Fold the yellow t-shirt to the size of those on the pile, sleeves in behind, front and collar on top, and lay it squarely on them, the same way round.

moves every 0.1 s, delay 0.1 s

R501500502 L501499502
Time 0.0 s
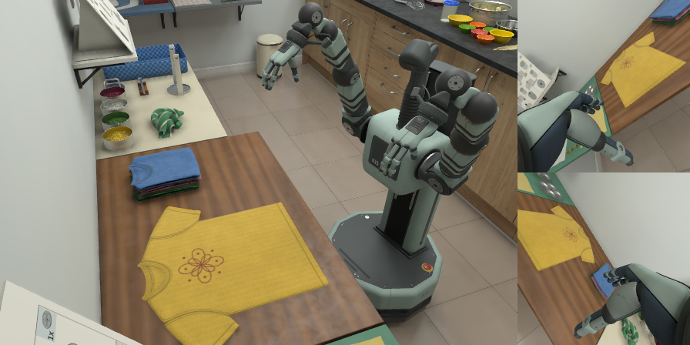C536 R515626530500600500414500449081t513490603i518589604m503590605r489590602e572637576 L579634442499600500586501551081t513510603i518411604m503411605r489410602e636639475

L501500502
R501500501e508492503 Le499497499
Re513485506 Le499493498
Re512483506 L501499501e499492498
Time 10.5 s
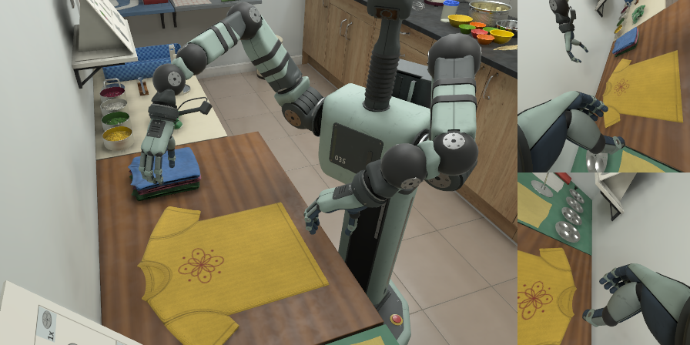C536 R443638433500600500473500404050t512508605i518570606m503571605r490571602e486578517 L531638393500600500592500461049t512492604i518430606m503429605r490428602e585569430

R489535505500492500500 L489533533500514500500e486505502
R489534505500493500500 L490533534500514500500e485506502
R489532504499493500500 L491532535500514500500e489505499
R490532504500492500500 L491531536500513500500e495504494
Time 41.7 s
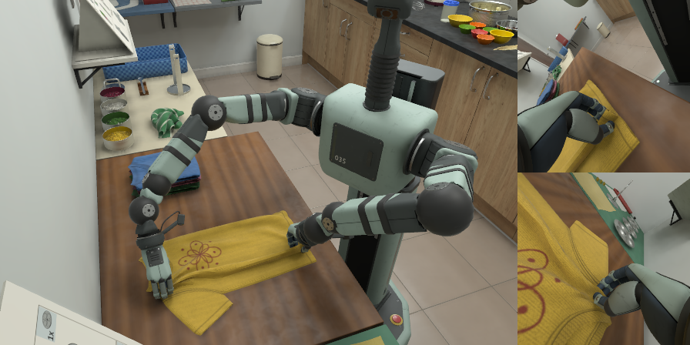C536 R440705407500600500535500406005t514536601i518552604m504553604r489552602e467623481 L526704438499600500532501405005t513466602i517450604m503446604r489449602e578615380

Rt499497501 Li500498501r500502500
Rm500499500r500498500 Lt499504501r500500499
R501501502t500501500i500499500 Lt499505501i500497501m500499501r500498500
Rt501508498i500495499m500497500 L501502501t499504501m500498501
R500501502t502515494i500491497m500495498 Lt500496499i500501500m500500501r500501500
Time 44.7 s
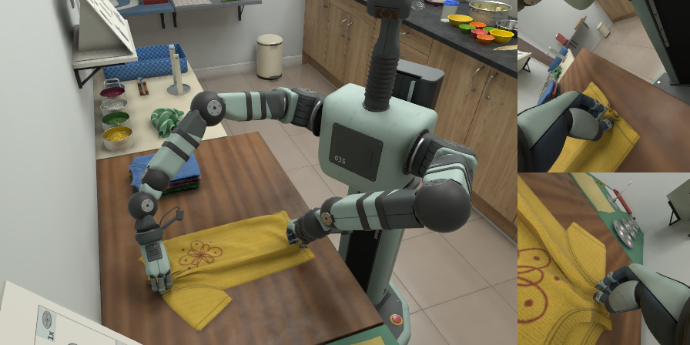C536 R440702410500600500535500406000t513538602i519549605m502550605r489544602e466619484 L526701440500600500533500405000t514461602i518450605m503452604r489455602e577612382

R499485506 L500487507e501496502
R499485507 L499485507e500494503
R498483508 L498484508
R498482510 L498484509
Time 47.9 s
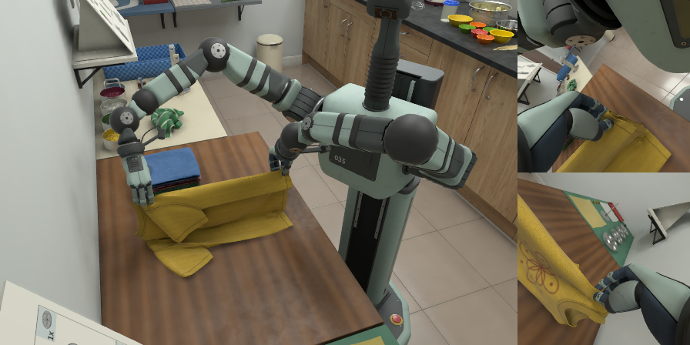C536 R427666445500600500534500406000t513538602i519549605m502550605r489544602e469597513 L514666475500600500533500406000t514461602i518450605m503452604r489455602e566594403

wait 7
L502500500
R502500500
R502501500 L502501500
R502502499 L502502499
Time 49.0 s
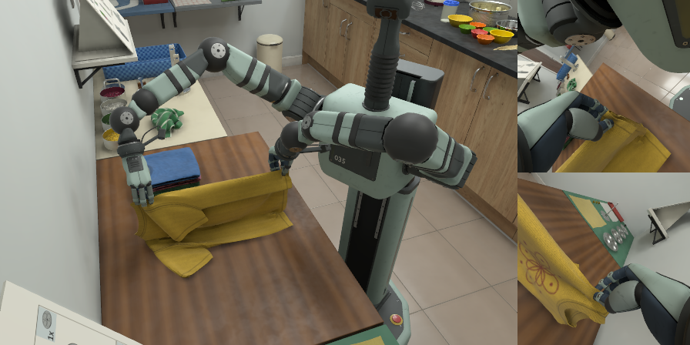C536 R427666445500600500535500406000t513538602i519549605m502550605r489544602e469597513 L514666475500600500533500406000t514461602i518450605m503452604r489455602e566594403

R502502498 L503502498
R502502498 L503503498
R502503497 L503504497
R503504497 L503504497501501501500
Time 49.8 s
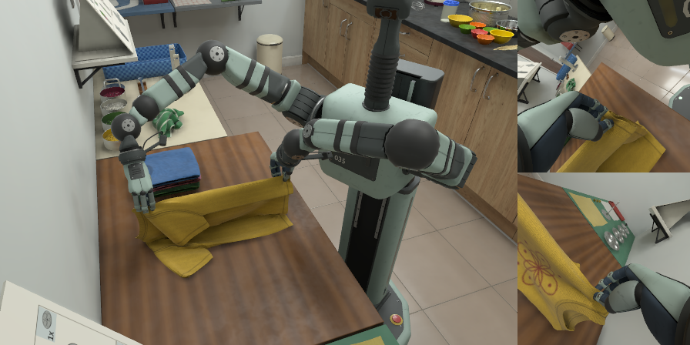C536 R428670442499600501535501406000t513538602i519549605m502550605r489544602e468598510 L515670472500600501533501406000t514461602i518450605m503452604r489455602e567596399

R505509492501500500500 L505508491502500501500
R505510490502500501500 L505509490502500501500
R505511489502500501500 L505511489502500501500
R506512488502500501500 L506512489502500501500e504514486
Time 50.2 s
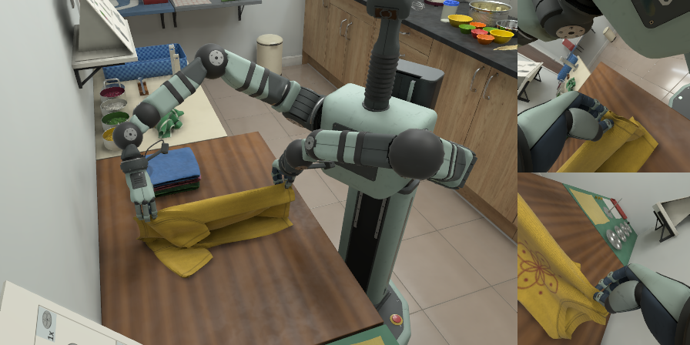C536 R429674438499600503535503406000t513538602i519549605m502550605r489544602e468600506 L516674468498600503533504406000t514461602i518450605m503452604r489455602e568599395

R506512487502500501500 L506512488503500501500
R506512485503500501500 L506512486503500501500
R506513485503500502500 L507513485503500501500
R507514484503500502500 L507514485504500501500
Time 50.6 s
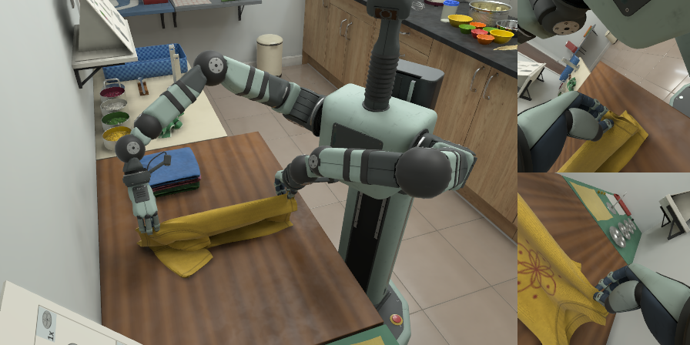C536 R431680432498600507535507407000t513538602i519549605m502550605r489544602e468602499 L518680462497600507533508406000t514461602i518450605m503452604r489455602e572605389

R507514484504500502500 L507514485504500501500
R507514483504500501500 L507514484504500502500
R507514483504500501500 L507514484505500502500
R507513483504500502500 L507514484505500502500
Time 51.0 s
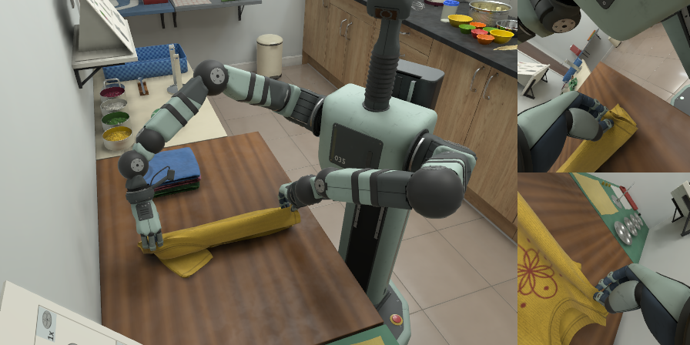C536 R434688425496599513535514407000t513538602i519549605m502550605r489544602e469606490 L521687455495599515532516407000t514461602i518450605m503452604r489455602e577612382

R508513483504500502500 L507514484505500502500
R507513484504501502500 L507513485505500502500
R506512485504501502500 L507512486505500501500
R506511486504500502500 L506511486505500501500
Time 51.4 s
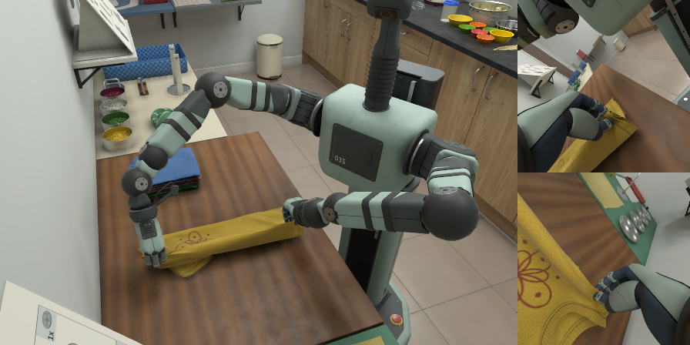C536 R436693418493598519534520408000t513538602i519549605m502550605r489544602e471610482 L523692449492597521532522408000t514461602i518450605m503452604r489455602e582618377

R506511487504500502500 L506510487504500502500
R506510488504500502500 L506510488504500502500
R506508488504500502500 L505509489504500501500
R505507490504500501500 L504508490504500501500
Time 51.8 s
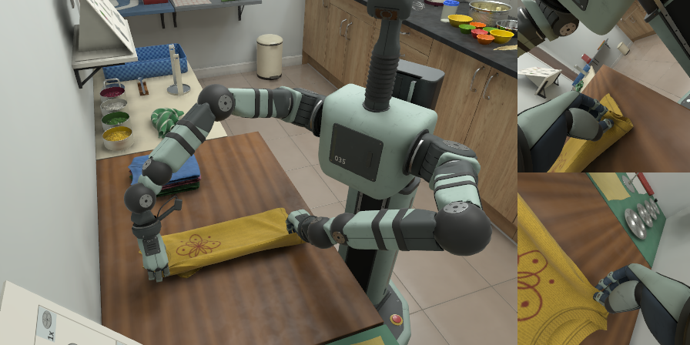C536 R438698412490596526533527410000t513538602i519549605m502549605r489544602e473615474 L525697443490595528531530410000t514461602i518450605m503452604r489455602e587623374

R504507492504500501500 L504507491504500502500
R503506493503500501500 L504506493503500502500
R503504494502500501500 L504505494503500501500
R503503495502500501500 L503504495
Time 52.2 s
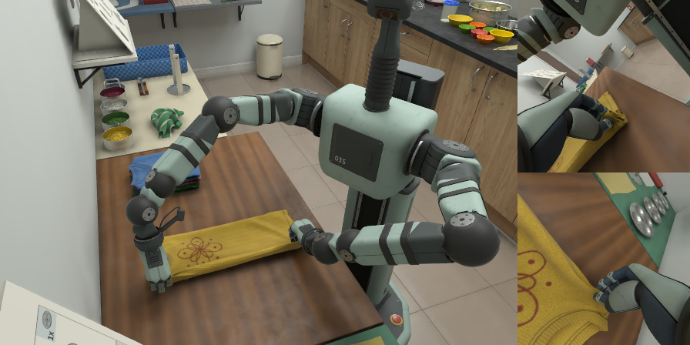C536 R439700409489595530533532411000t513538602i519549605m502549605r489544602e476619469 L526700440488594532530535411000t514461602i518450605m503452604r489455602e590627373

R503503497 L502503496502500500500
R502502498501500501500
L501500499
L501500500500500501500
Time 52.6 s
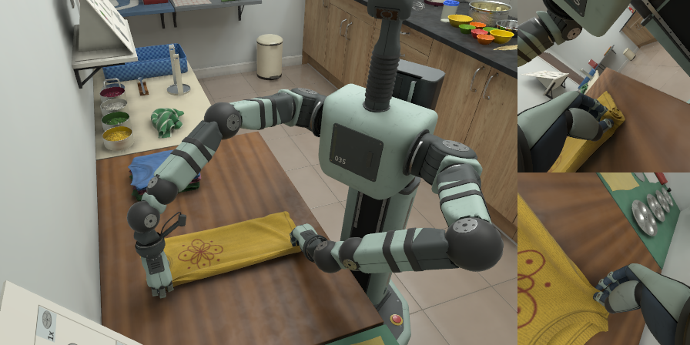C536 R440702407488594532532534412000t513538602i519549605m502549605r489544602e477621467 L527701438488593535530537412000t514461602i518450605m503452604r489455602e591628372

hold
hold
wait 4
R500499502 L500499502
hold
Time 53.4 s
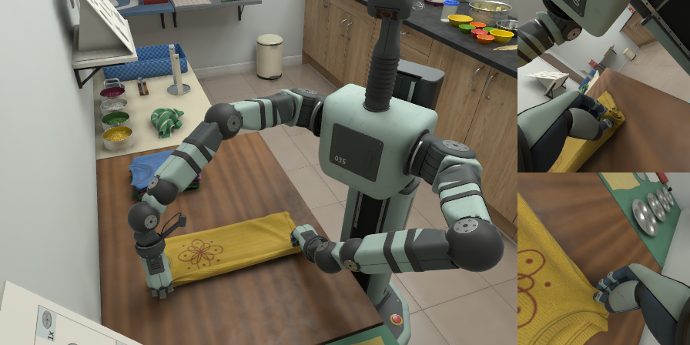C536 R440702407488594532532534412000t513538602i519549605m502549605r489544602e477621467 L527701438487593535530537412000t514461602i518450605m503452604r489455602e591628372

hold
R501500501 L501500500
Li498522490
Rt503521488i498484493m502491496r500502500 Lt502481489i498517493m500506497r500499500
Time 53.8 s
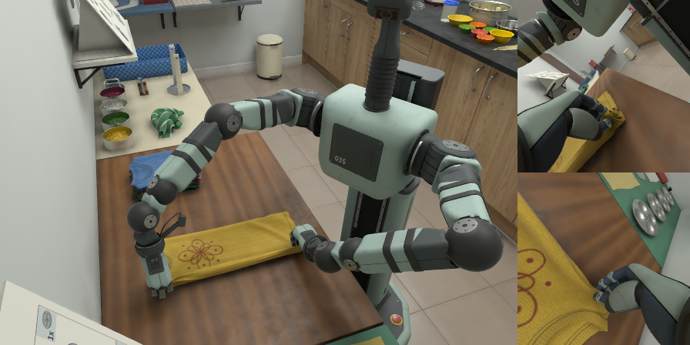C536 R440702407488594532532534412000t513538602i519549605m502549605r489544602e476621467 L527701438487593535530537412000t514461602i518450605m503452604r489455602e591628372

R501499500t500505498i499493498m501496499r500504500 L501499500t500497499i499508498m500502500r500496500
R502499499t499490502i499503500m501503500r501508500 L502499499t499513502i500497500m500495501r500492500
R502499499t499491502i499500500m500499500r500505500 L502499498t500511503i501500500m501498501r500496500
R502499499t499488502i499504501m500504500r500506500 L502499498t500515502i500496500m501495501r500494500
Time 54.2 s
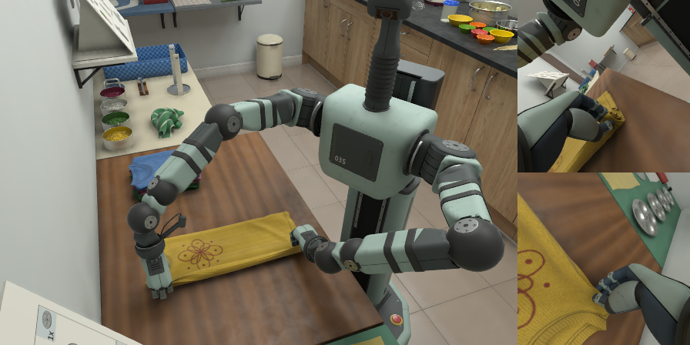C536 R440702407488594532532534412007t513531604i518550605m503551605r490550602e477622467 L527701438487593535530537412007t513469603i518449605m503449605r489449602e592628372

R502500499t500494501i500501500m500501500r500501500 L501499498t500507501i500498500m500498500r500498500
R502500499t500495500i500504500m500504500r500504500 Lt500506500i500495500m500495500r500495500
Rt500500499i500500499m500501500r500501500 L501500499t499500500i500498500m500499500r500498500
R502498500t500497500i500504500m500504500r500504500 L501499499t500503500i500496500m500496500r500496500
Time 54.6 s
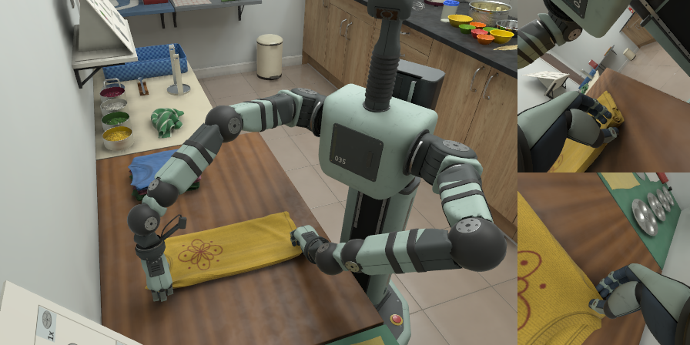C536 R440702406488594532532534412016t512525604i518553605m503553605r489553602e477623467 L527701437487593535530537412019t513477604i518445605m504445605r489445602e592628372

R502497499499500499500t500499500i500501500m500501500r500502500 L501498498499499499500t500501500i500498500m500498500r500498500
R502496498497501499500t500496500i500505500m500504500r500505500 L502496497497498498500t500505500i500495500m500495500r500495500
R503495497495502499500t500498500i500502500m500501500r500502500 L502495496496498498500t500501500i500498500m500498500r500498500
R504492497494503499500t500495500i500505500m500505500r500504500 L502493495495498498500t500504500i500496500m500496500r500496500
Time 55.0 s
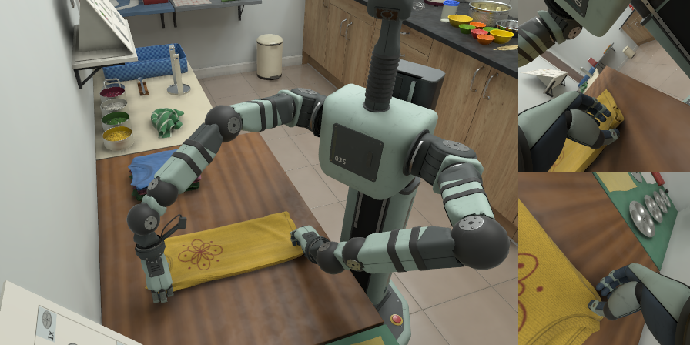C536 R441701404490595528532530410022t512522604i518557605m503556605r489557602e476622467 L528700435489594532533534412026t512480604i518441605m504441605r489441602e593625372

R503490497493503498500t500499500i500501500m500502500r500501500 L502492494494497498500t500502500i500499500m500499500r500499500e504491501
R504488498492503498500t500496500i500504500m500505500r500504500 L501489493493497497500t500505500i500496500m500496500r500496500e503488502
R504486500491503498500t500499500i500501500m500501500r500501500 L500487494493497496500t500502500i500499500m500499500r500499500
R505485502491503498500t500495500i500504500m500504500r500504500 L498486495493497497500t500504500i500496500m500496500r500496500
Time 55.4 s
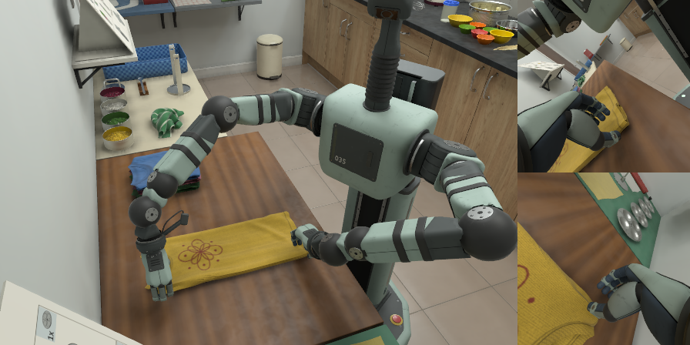C536 R443696403494599516528517405028t512519604i518560605m503560605r489560602e474616473 L528695431492597521538522410032t512483604i518438605m503438605r489438602e595619373

R504484505491504497500t500498500i500501500m500501500r500501500 L497485496492496497500t500501500i500499500m500499500r500499500
R504482506492504497500t500495500i500504500m500504500r500504500 L497484497493497497500t500505500i500495500m500495500r500495500
R504482507492503498500t500499500i500501500m500501500r500501500 L497484499494497497500t500501500i500499500m500499500r500499500
R503484508493502499500t501496500i500504500m500504500r500504500 L497486499494497497500t500505500i500496500m500496500r500496500
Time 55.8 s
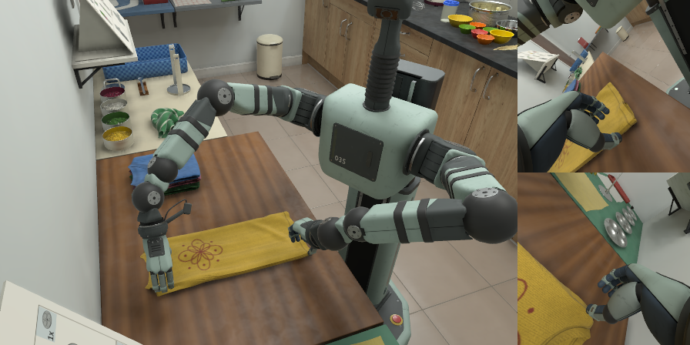C536 R444689405498600504523505403035t512516604i518563605m503563605r489563602e471609481 L527689430496599511544512411038t512486604i518435605m503435605r489435602e595612376

R502487508495502499500t501493500i500507500m500506500r500507500 L497489500495498498500t500506500i500494500m500494500r500494500
R502491506497502499500t500493500i500507500m500507500r500507500 L497492500497499499500
R502494504498501499500i500505500r500505500 L498494500498499499500
Rt500497500 Li500499500m500499500
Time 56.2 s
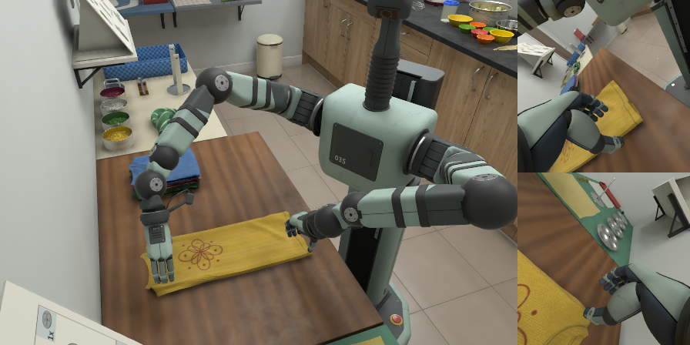C536 R444686406500600500521500402048t513509604i518569605m503570605r489570602e470606486 L525686429498600507546507411049t512492604i518430605m503429605r489429602e593607378

Ri500501500
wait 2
R501499502t500499500i500501500m500501500r500502500 L500499500t501501500i500499500m500499500r500499500
R502499504500501500500t500496500i500504500m500504500r500505500 L498499500500499500500t501504500i500496500m500496500r500496500
R502499507500503500500 L496499499500498500500
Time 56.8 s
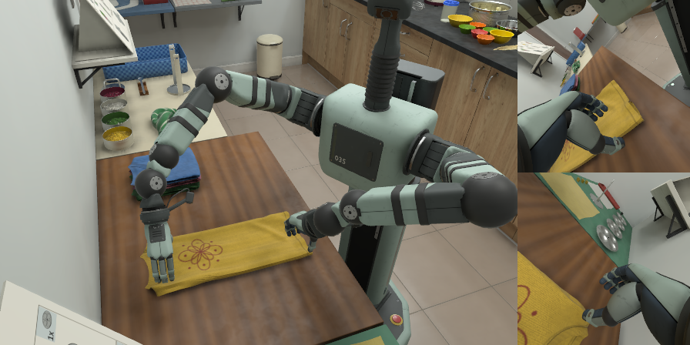C536 R445685407500600500521500402052t513507604i518571605m503571605r489572602e470605487 L525685429498600506546507412052t513493604i518428605m503428605r489428602e593607378

R503499510500504500500 L494499499500497500500t500503500
R504498512499504500500 L492499498500495500500
R505498514499505499500e497495515 L489499497500494500500
R506499517500507499500e497494517 L487499496500493500500
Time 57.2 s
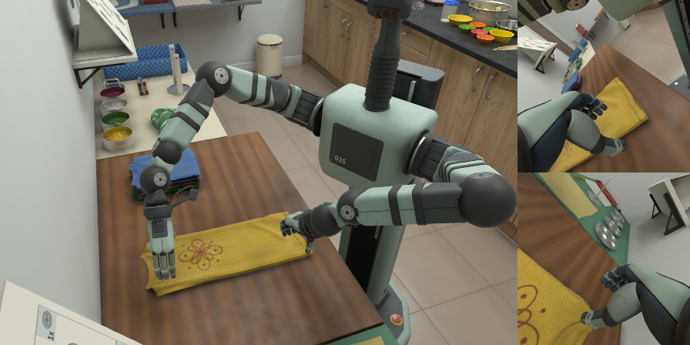C536 R446685411500600499515499401057t513504604i518574605m503574605r489575602e470602492 L522685428498600506551507414057t513496604i518426605m503426605r489425602e591608378

R507499519500508500500 L486499497500493500500
R507499521500509500500 L484499496500491500500
R507499522500510499500 L483499496500490499500
R508499524499510499500 L481499495501490499500
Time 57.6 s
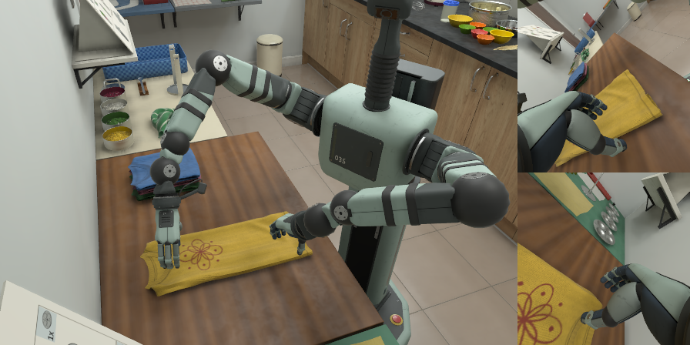C536 R448685419501600499503499400057t513504604i518574605m503574605r489575602e470598501 L515685426497600506561507421057t513496604i518426605m503426605r489425602e588608379

R509500524499511499500 L480500495501489500500
R510501524500512499500 L481501496500488500500
R510501524500513499500 L481501496500488499500
R511501524500513499500 L481501496500487499500e488508502
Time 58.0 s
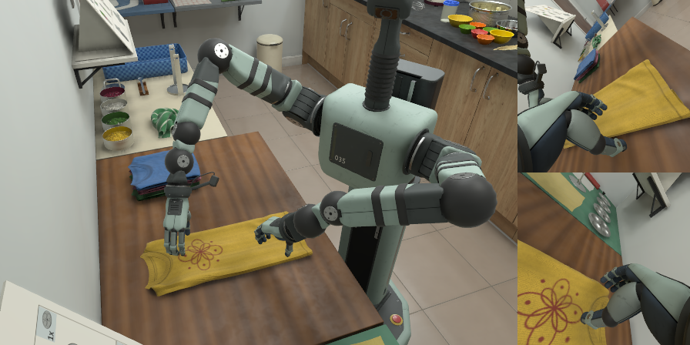C536 R451685429502600498485498401057t513504604i518574605m503574605r489575602e471594510 L506685424498600507573506432057t513496604i518426605m503426605r489425602e583609380

R511502524500513499500 L481502496500486500500e489507502
R511503523499514499500 L481502496500486500500e488505504
R512503521499514500500 L482502497500486499500
R512504520500514499500 L483503498501486499500
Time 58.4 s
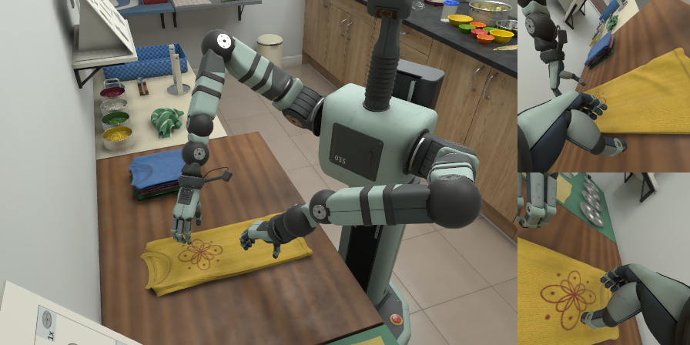C536 R456687439503600496466497406057t513504604i518574605m503574605r489575602e472592519 L498686422498600507586506449057t513496604i518426605m503426605r489425602e578611382

R512504518500514499500 L484504498501486500500
R512505516500514499500 L486505499500487500500
R512506515500514499500 L487505499500487499500
R512506514500513499500 L488505500500487499500
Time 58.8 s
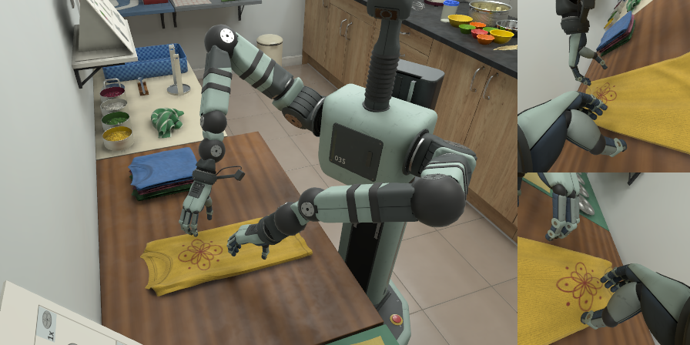C536 R460689447503600495447498415057t513504604i518574605m503574605r489575602e474590520 L490688422497600508594505467057t513496604i518426605m503426605r489425602e573613384

R512506512499513500500 L489505500500487500500
R512506510499513500500 L491505501500488500500
R512506508500512499500 L493505501500488499500
R511506506500511499500 L494505502500489499500
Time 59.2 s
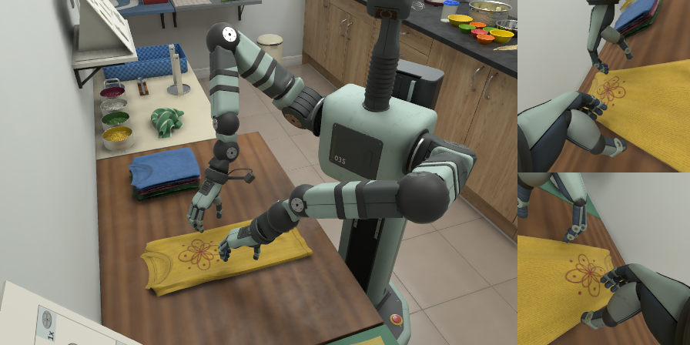C536 R466692452503600493430497429057t513504604i518574605m503574605r489575602e476588515 L485691422497600508599504487057t513496604i518426605m503426605r489425602e568613387

R510506506500510499500 L494505502500490500500
R509506505500509499500 L495505502501491500500
R509505503500508500500 L496504502500492500500
R508505503500507500500 L497504502500493500500
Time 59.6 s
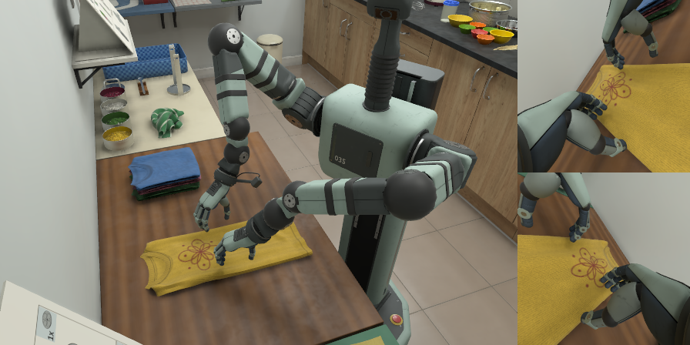C536 R469694454503600492422498438057t513504604i518574605m503574605r489575602e478586506 L483693423497600508600503500057t513496604i518426605m503426605r489425602e564614390

R507504502500506500500 L499503502500494500500
R506503501500505500500 L499503501500495500500
R505502501500504500500 L500502502500496500500
R504501501500503500500 L500501501
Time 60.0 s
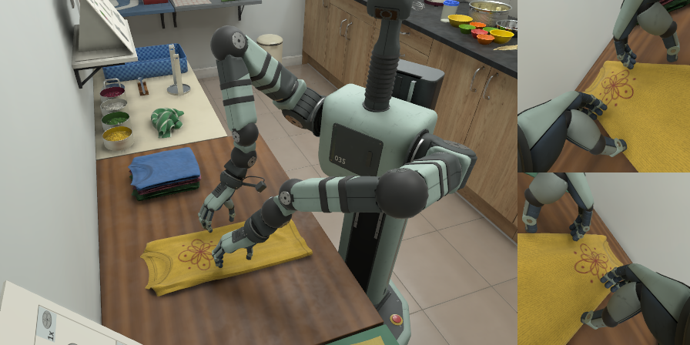C536 R471696454503600492416498445057t513504604i518574605m503574605r489575602e481585498 L481695423497600508600503509057t513496604i518426605m503426605r489425602e562615391

R503501501500502500500 L501500501500499500500
L501500500
hold
hold
